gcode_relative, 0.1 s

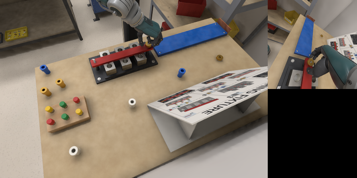R 512 -143 932, 0 0 -100, 29 96 0, 37, tips 15 21 125, 24 72 125, 6 73 126, -10 40 66, -22 40 59. Base. Camera 920 -376 1386, -43 17 -89, 37 93 0

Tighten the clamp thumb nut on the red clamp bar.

G91 G1 X0.0 Y0.0 Z0.0 A0.0 B0.0 C9.9 S36.9
